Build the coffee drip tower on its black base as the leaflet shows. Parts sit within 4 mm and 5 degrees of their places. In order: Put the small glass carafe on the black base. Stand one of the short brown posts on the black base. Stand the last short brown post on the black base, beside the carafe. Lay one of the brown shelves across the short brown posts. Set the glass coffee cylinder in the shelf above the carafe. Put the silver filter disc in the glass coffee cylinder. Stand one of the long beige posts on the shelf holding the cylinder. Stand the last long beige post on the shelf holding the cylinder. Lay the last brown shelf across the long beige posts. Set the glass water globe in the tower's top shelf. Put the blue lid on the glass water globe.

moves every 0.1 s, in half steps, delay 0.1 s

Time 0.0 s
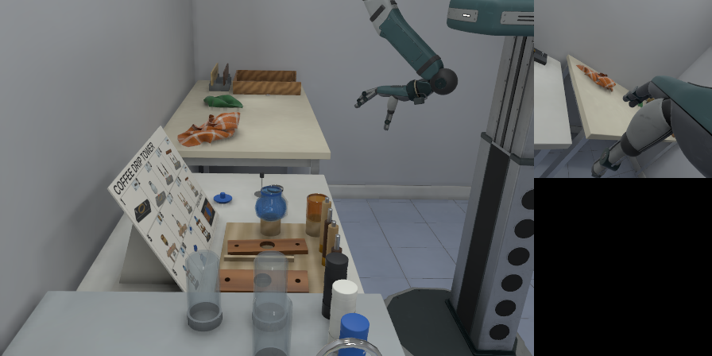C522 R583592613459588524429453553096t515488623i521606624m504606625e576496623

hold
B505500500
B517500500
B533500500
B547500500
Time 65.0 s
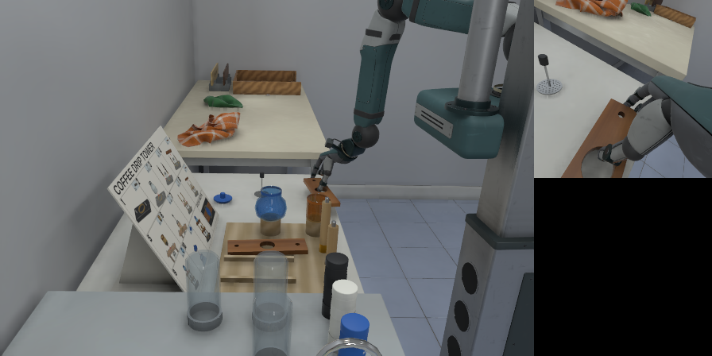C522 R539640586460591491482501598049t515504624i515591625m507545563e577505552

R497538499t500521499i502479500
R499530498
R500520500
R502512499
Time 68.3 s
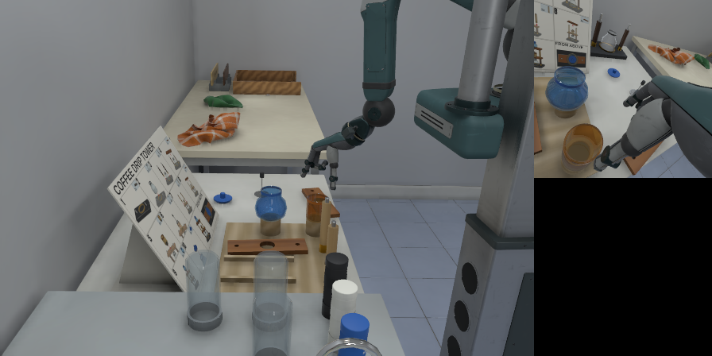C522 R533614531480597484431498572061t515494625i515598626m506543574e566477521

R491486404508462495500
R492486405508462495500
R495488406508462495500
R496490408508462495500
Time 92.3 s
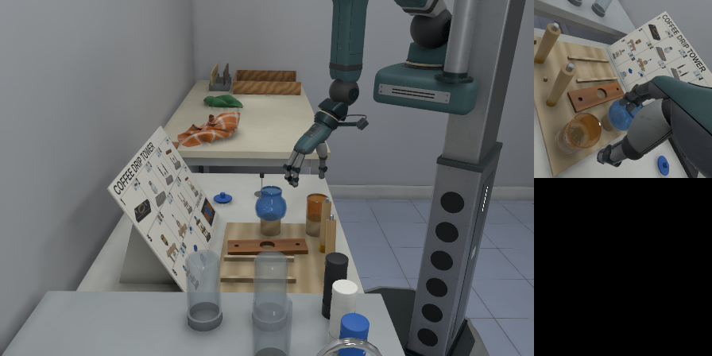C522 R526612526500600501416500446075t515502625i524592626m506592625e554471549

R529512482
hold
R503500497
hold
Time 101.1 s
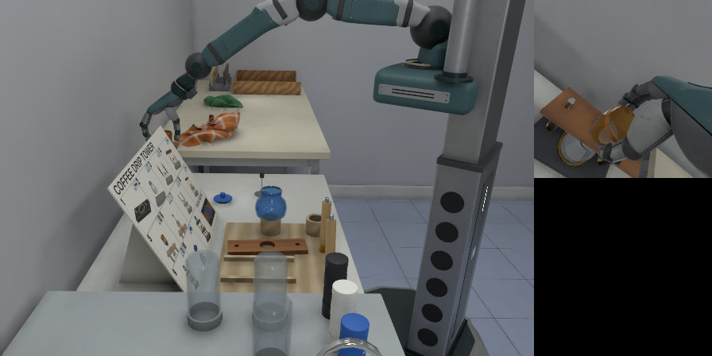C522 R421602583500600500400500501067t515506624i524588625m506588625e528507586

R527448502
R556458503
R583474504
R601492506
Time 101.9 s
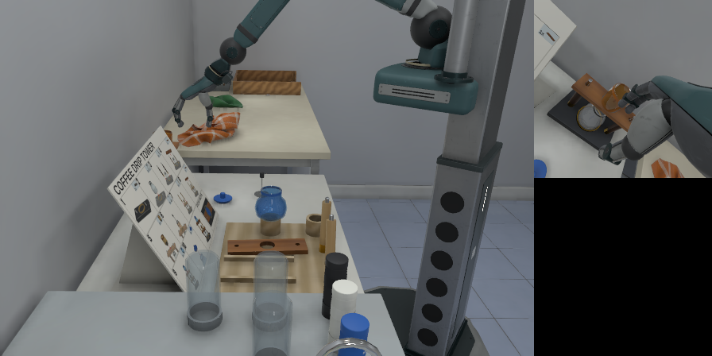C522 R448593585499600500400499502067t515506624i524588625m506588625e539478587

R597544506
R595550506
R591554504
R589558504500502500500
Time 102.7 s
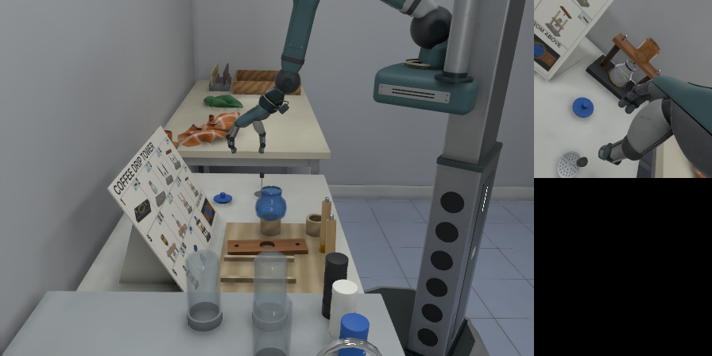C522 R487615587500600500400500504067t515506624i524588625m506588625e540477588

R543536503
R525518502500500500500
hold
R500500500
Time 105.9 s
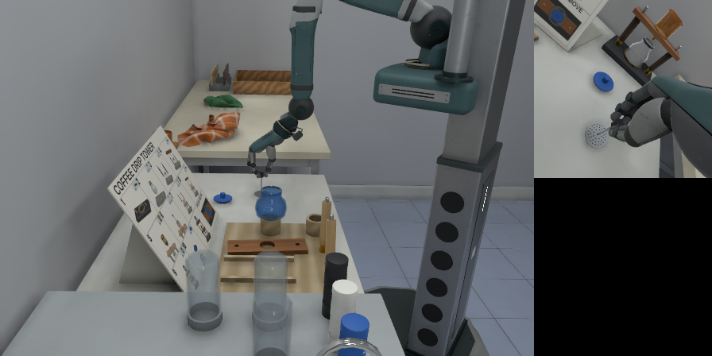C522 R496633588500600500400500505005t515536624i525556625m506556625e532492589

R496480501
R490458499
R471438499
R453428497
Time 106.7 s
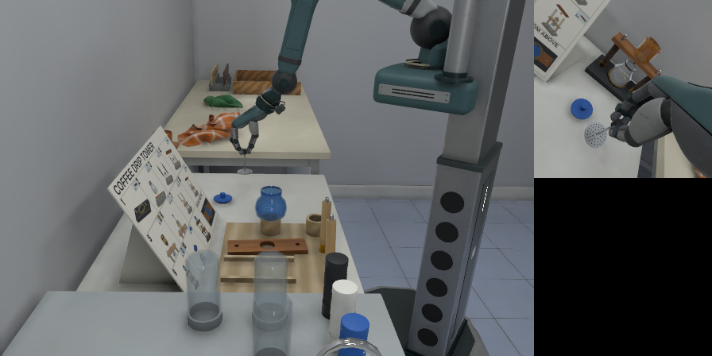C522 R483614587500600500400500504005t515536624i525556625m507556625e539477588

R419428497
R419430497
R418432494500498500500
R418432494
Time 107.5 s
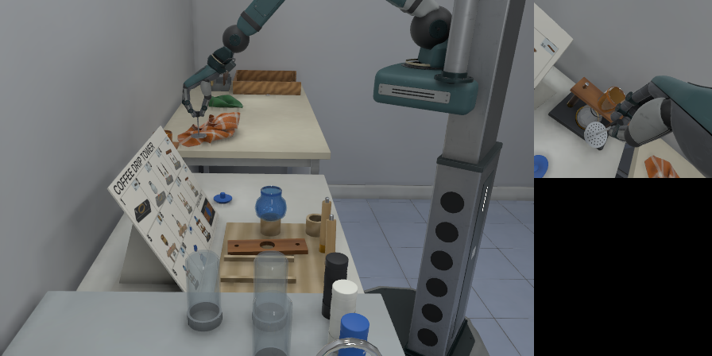C522 R448585585500600500400500502005t515536624i525556625m507556625e542473587

R407458495
R411472496
R425494497
R446508497
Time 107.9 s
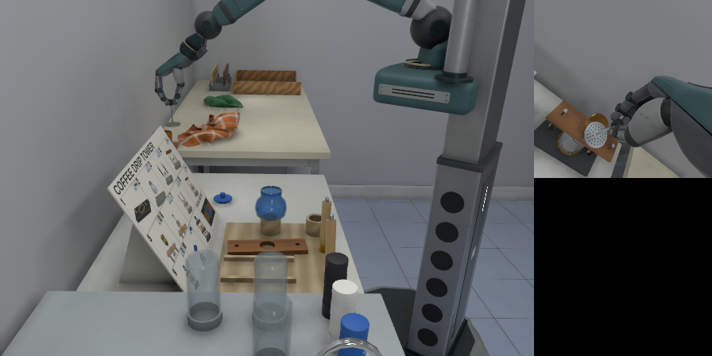C522 R427576584501600500400501502005t515536624i525556625m507556625e536482586

R473510500
hold
hold
hold
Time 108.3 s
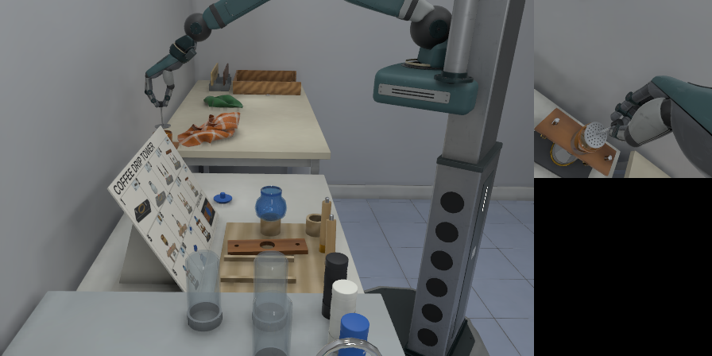C522 R422577583500600500400500502005t515536624i525556625m507556625e533490586

R497512501
R495524503
R497528501
R499526502
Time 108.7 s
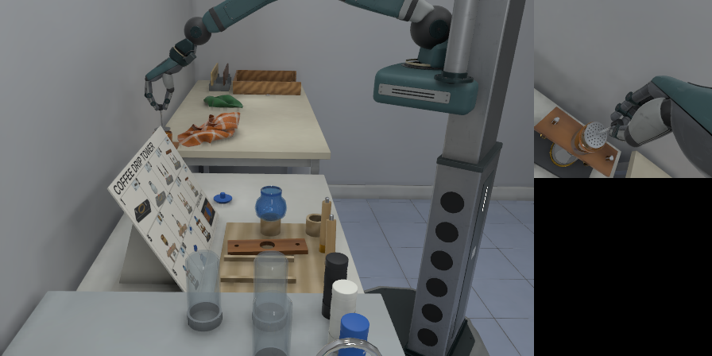C522 R422580584500600500400500502005t515536624i525556625m507556625e532492586

R502530501
R502536501
R500542500
R500544500
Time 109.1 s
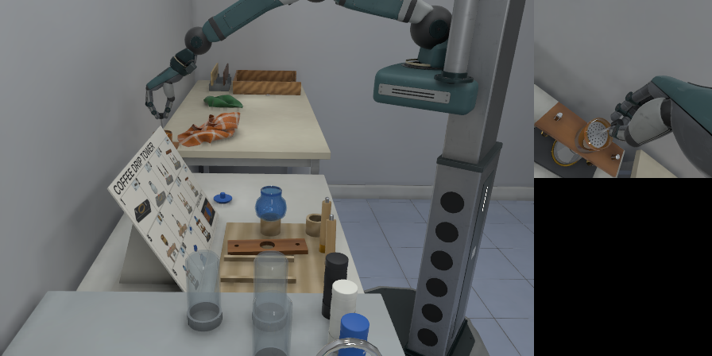C522 R422587584500600500400500502005t515536624i525556625m507556625e531496586

R500542500
R500536500
R500522500
hold
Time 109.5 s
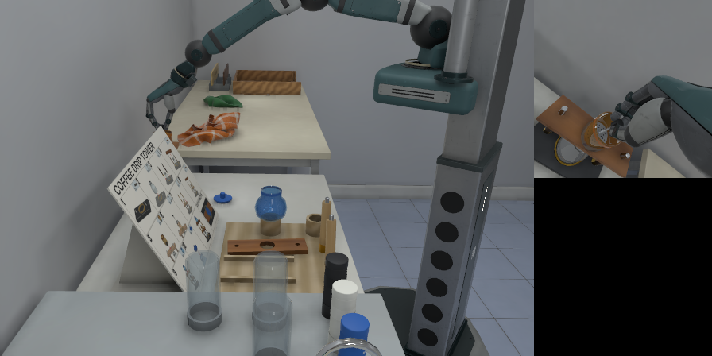C522 R422595584500600500400500502005t515536624i525556625m507556625e529501586

hold
Rt501508498i499496499m499496498
Rt500503499i499499499m500499499
Rt500499500i500501500m500501500
Rt500497500i500503500m500503500
Rt500495500i500505500m500505500
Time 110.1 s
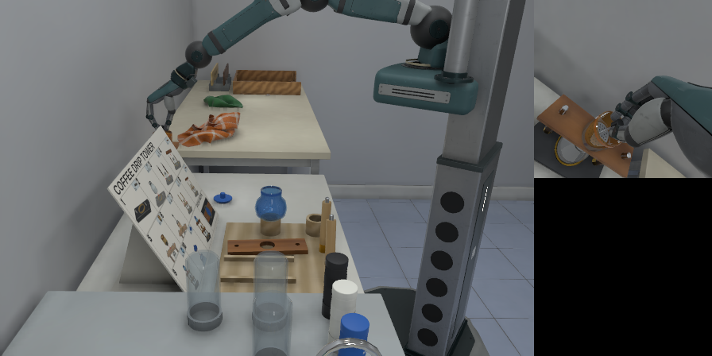C522 R422595584500600500400500502007t515535624i524557625m506557625e529502586

Rt500483500i501513500m500518500
Rt500487500i500515500m500516500
Ri499511500m500511500
hold
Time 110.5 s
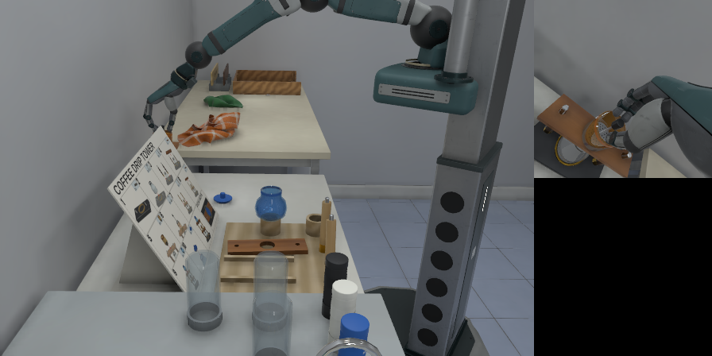C522 R422596584500600500400500502032t515523625i525568625m506571625e529502586

hold
hold
Rm500499500
R500496500
R502478501
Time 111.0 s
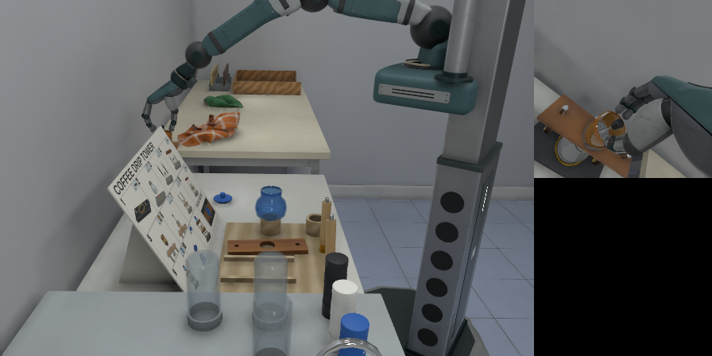C522 R422596584500600500400500502038t515520624i524573625m506574625e529502586

R505460497500498500500
R522456484500496500500
R545462466500494500500
R567476450500492500500
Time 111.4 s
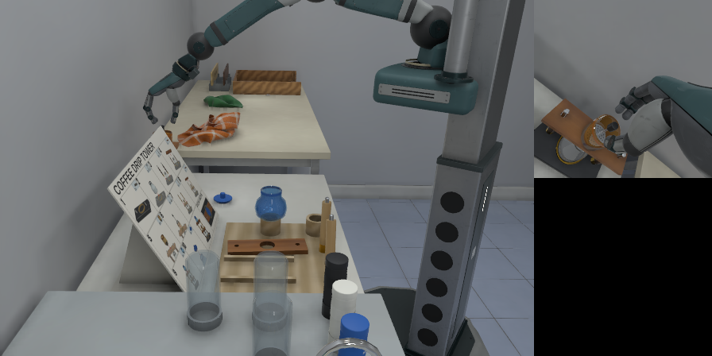C522 R423590583500600500400500501038t515520624i524573625m506573625e531496586

R582488436501490498500
R590500430501488498500
R591506429501488498500
R592508431500488500500
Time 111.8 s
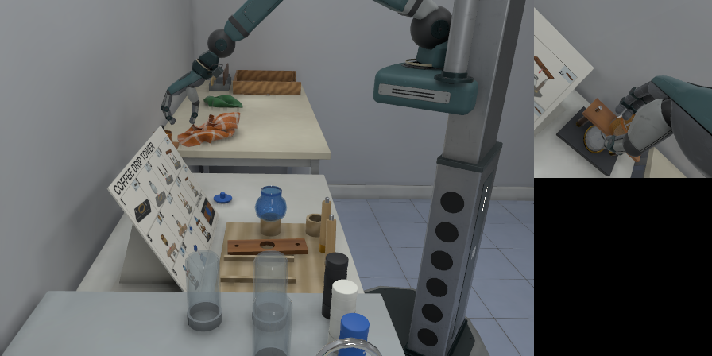C522 R439586571500600500400500493038t515520624i524573625m506573625e538480581

R590510430500486500500
R591512429501486498500
R591512429499486497500
R591512429499484497500
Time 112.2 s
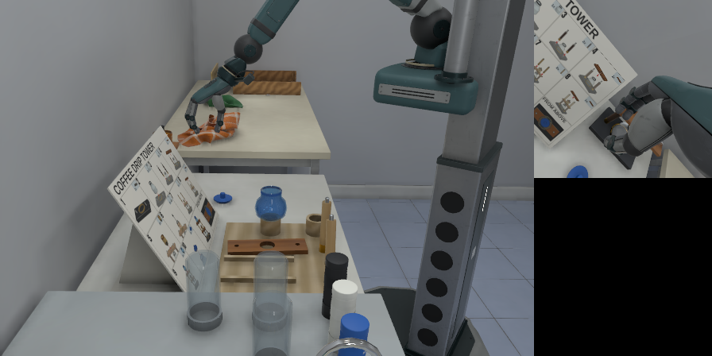C522 R458589557499600500401499484038t515520624i524573625m506573625e545471574

R591514429501482498500
R591514429501482498500
R591514429500482500500
R591514429500480500500
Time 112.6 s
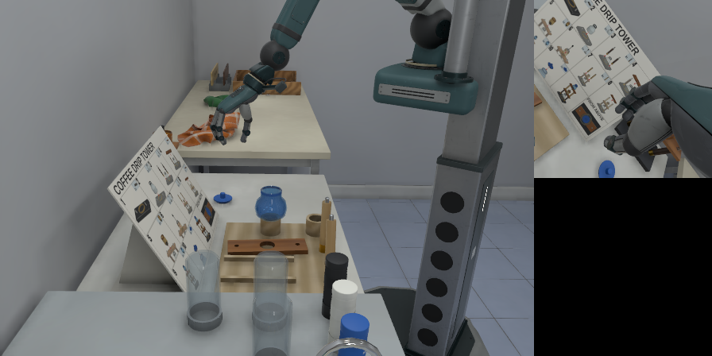C522 R479592541500600500405500470038t515520624i524573625m506573625e551465568

R591516429500480500500
R593516427499480497500
R593516427499478497500
R591516427500476500500
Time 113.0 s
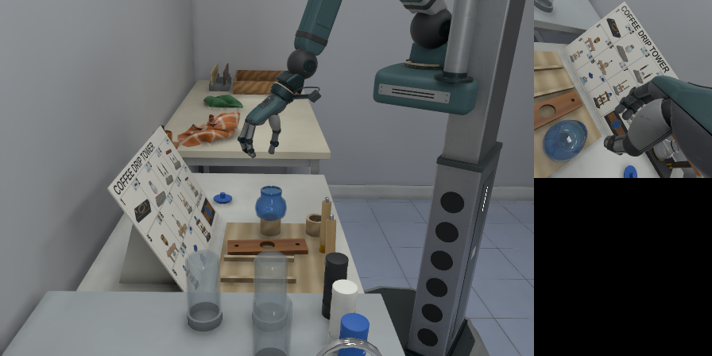C522 R498595526500600500410500456038t515520624i524573625m506573625e556463560

R591518429500476500500
R593518427501476498500
R593518427499476497500
R590520430498474499500
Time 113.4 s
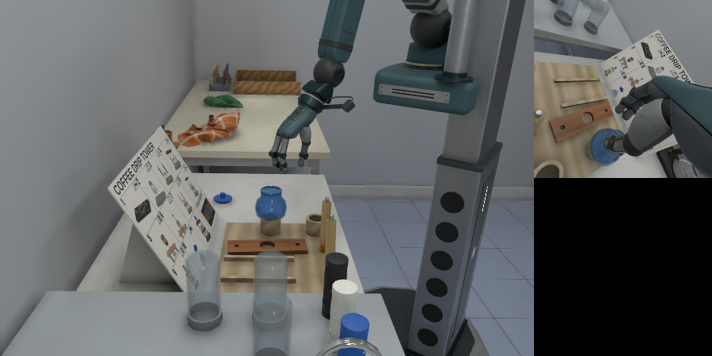C522 R517598512500600500419500441038t515520624i524573625m506573625e561463551

R587520434500476500500
R570518445500480500500
R553516460500486500500
R530510478500492500500
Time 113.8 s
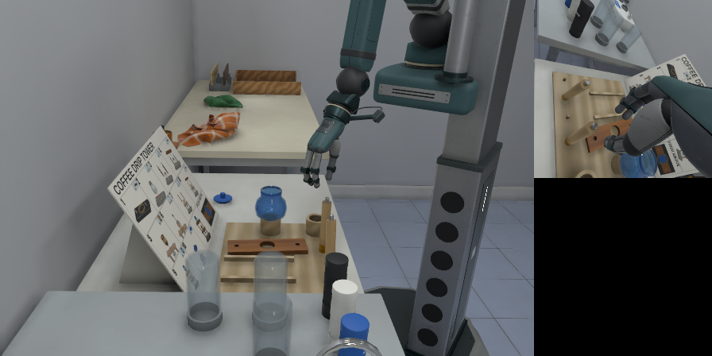C522 R532602500500600500430500429038t515520624i524573625m506573625e567465541

R512502489
hold
hold
R502500501
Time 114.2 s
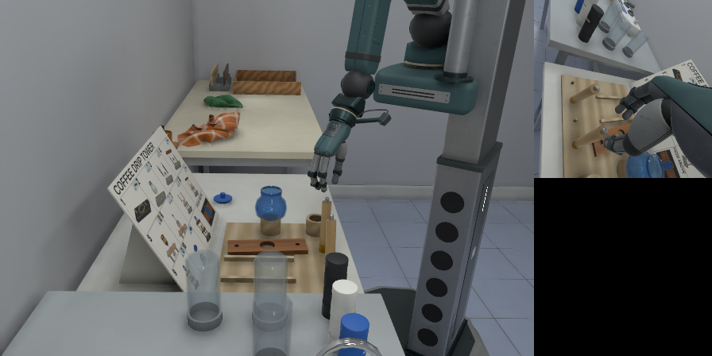C522 R534603498500600500431500427038t515520624i524573625m506573625e568466539

hold
R500512500t500503500i500499500m500499500
R500530500t501507499i500497500m500497499
R500552500500500500500t500502500i500499500m500499500
R500566500t500505499i500497499m500497499
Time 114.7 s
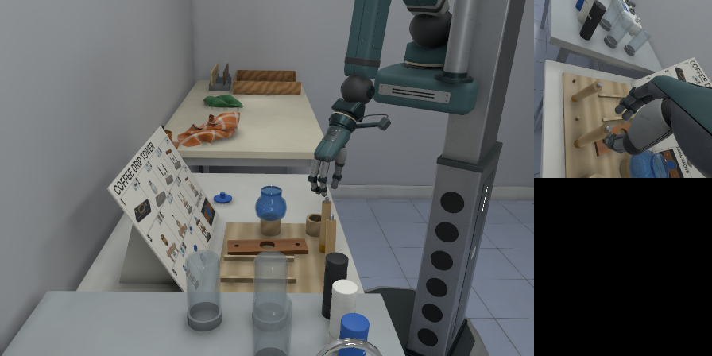C522 R535607498500600500431500427033t515524624i524572625m506571625e567468538

R500564500t499500500i500499500m500500501
R500550500t500504500i500498500m500498500
R500532500t500498501i500502501m500501501
Ri500500501m500499500
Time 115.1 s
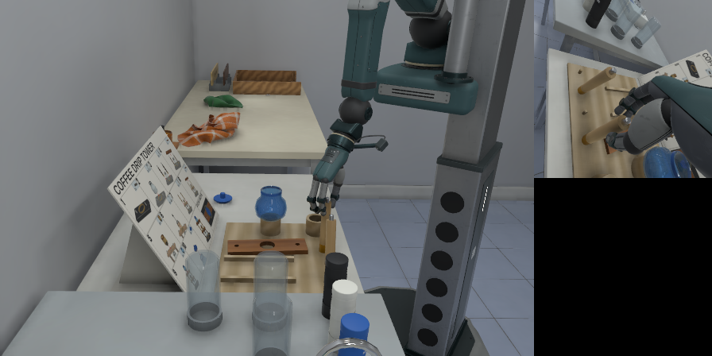C522 R535618498500600500431500427030t515525624i524570625m506570625e561479532

Rm500501500
Ri500499500
hold
Rt500506500i500493500m500495500
Ri500494500m500495500
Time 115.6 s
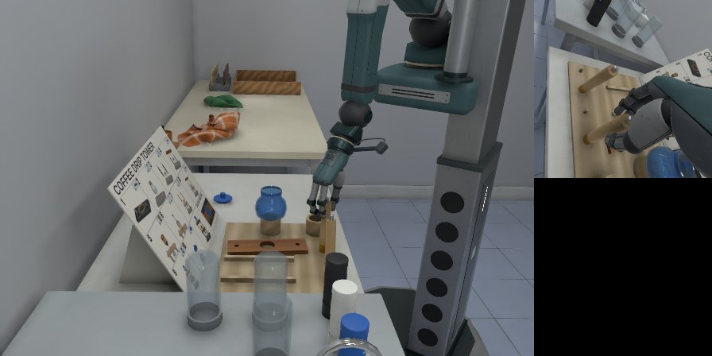C522 R535620498500600500431500427032t515524625i524570626m506571625e561480531

Rt500506500i500493500m500495500
Rt500505500i500493500m500495500
Rt500505500i500493500m500495500
Rt500501500m500495500
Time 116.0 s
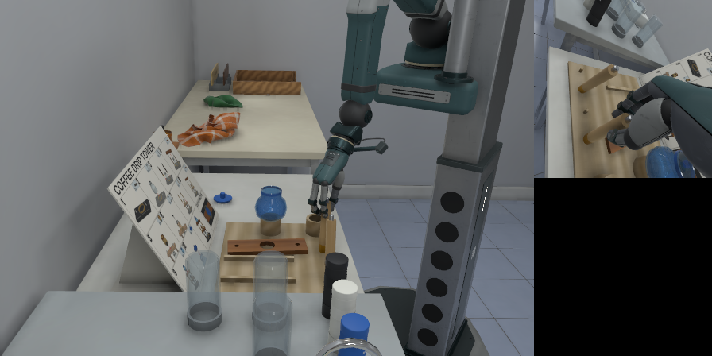C522 R535620498500600500431500427019t515530625i524563626m506565625e561480531

Ri500499499m500495500
Rt501506498i499495498m500499499
Rt501511497i499494498m500499499
Rt501514496i499493498m500498498
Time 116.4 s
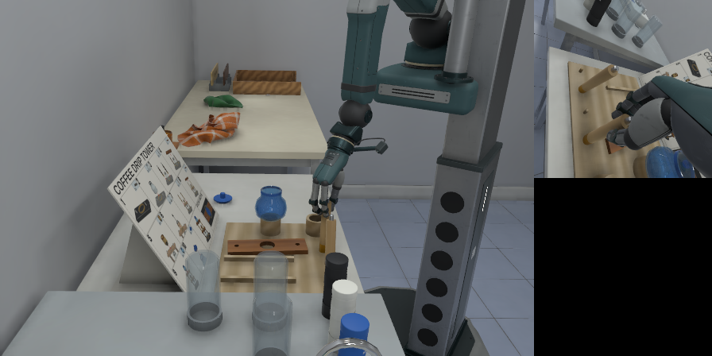C522 R535620498500600500431500427016t515530625i524560626m506561625e561480531

Rt501510498i499494499
hold
Ri499493498
hold
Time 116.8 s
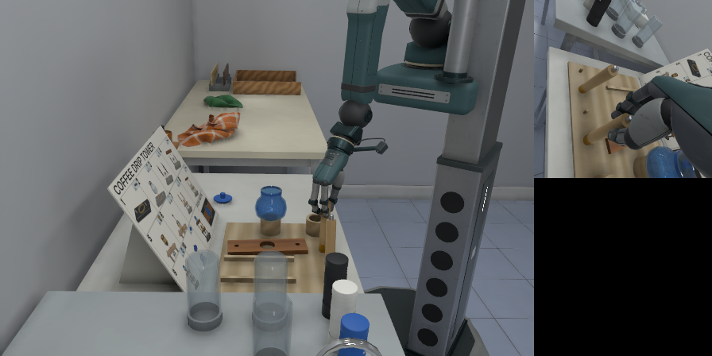C522 R535620498500600500431500427015t514531625i524560626m506562625e561480531

hold
R499480502
R499458504t502511497i498494498
R497442516500504500500
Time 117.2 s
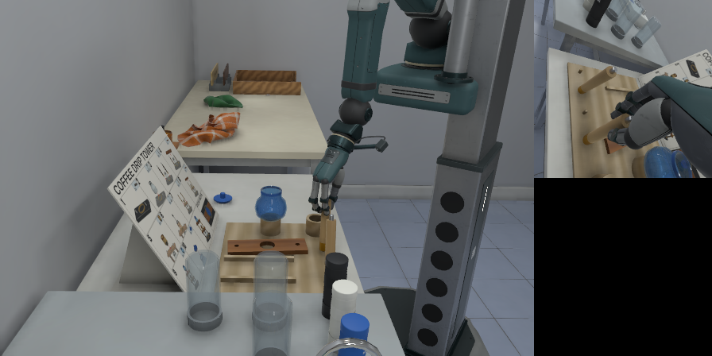C522 R535619498500600500431500427015t514531625i525559626m506562625e561479532

R493438535500508500500m500496499
R480440561500514500500t503512497i498493498
R468446580500520500500i498492497
R454452590500526500500
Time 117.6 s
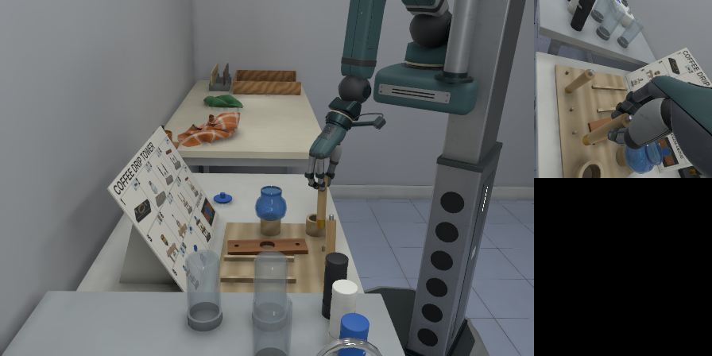C522 R533607505500600500427500431014t514531625i524560626m507562625e564468540

R445458591500528500500t502512496
R437462589503528499500
R432466587502528501500
R427468588502528501500
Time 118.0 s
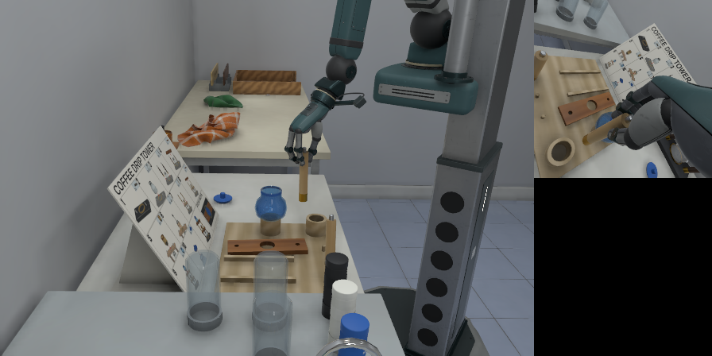C522 R521597525500600500414500448014t515531624i524560626m507562625e563460554

R424470585502526501500
R421470582502526501500
R419472581500526500500
R417474580500524500500
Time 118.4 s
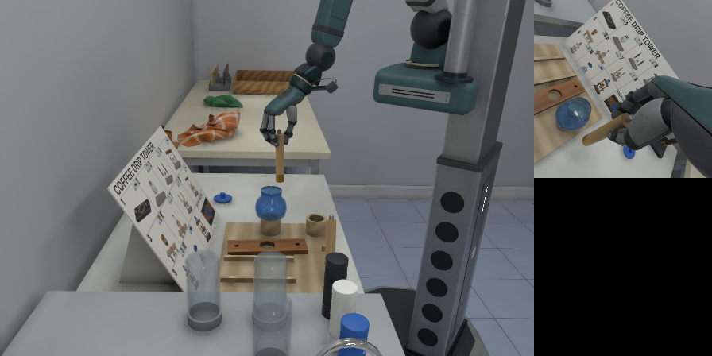C522 R505590541500600500406500466014t515531624i524560626m507562625e562456565

R416474578502522501500
R415476575502520501500
R413476575501518503500
R411478572501518503500
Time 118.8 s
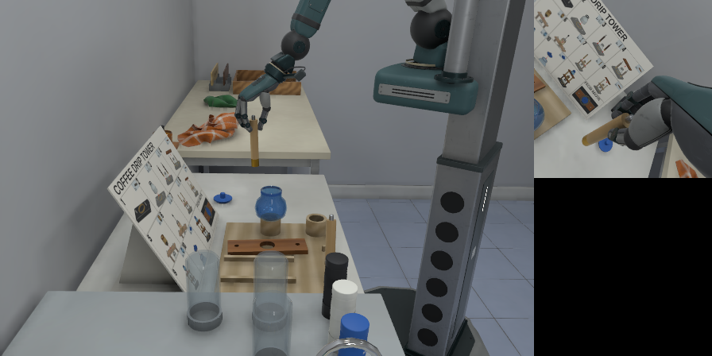C522 R488585556501600500402501481014t515531624i524560626m507562625e559456574

R412478570500518500500
R410478570500516500500
R411480568501514503500
R409482567501512503500
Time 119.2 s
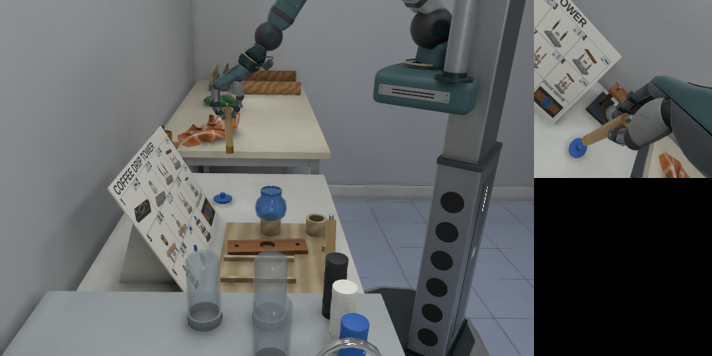C522 R469581570501600500400501493014t515531624i524560626m507562625e554460580

R409482565500512500500
R407484565500512500500
R408486563499512502500
R408488563501510503500
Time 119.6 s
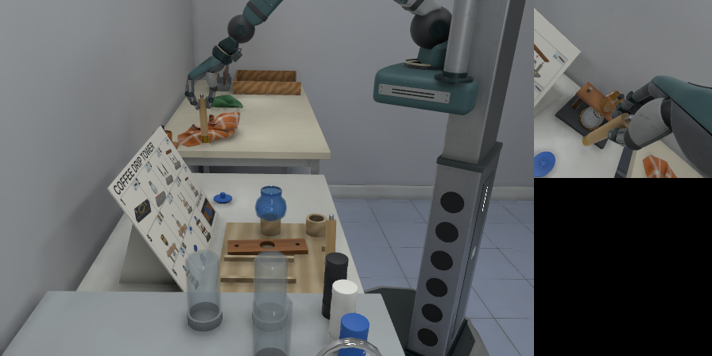C522 R453578582501600500400501500014t515531624i524560626m507562625e547467585

R406490562501508503500
R409494561499508502500t503512497m499495498
R414498558499508502500
R431502549499506502500
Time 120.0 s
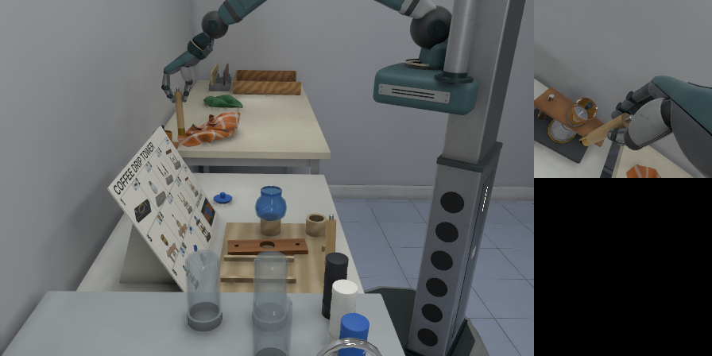C522 R433576594501600500400501507014t515531624i524560626m506562625e538479590

R452504537499504502500
R475502519
R491500508
hold
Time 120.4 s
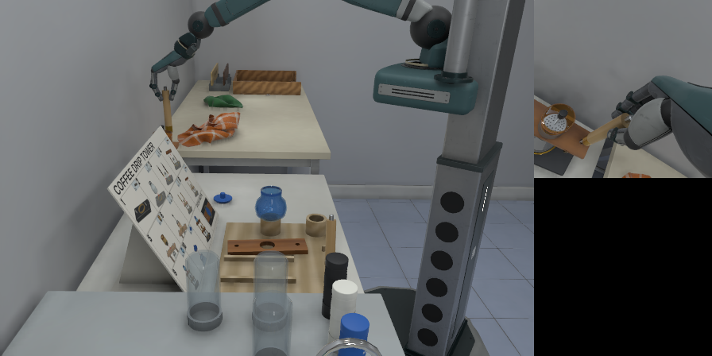C522 R422577602500600500401500511014t516531625i524560626m506561625e533491594

hold
R497510501500500500500
R496518501
R496522501
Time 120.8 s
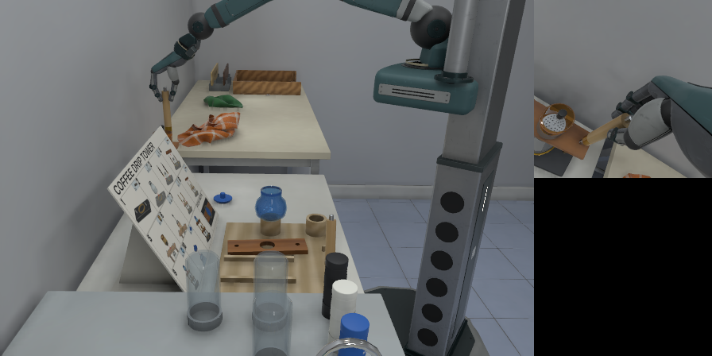C522 R422578602500600500401500511014t516531625i524560626m506561625e533492594

R498518499
R500520500
R500520500t501512497
R500524500
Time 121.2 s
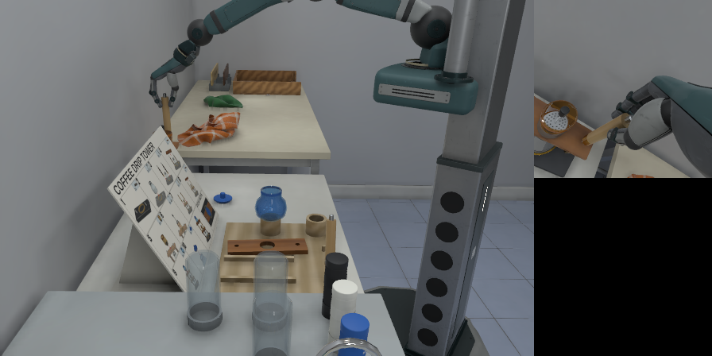C522 R421582602500600500401500511014t516531625i524560626m506561625e531495594

R502524501
R502516501
hold
R500502500
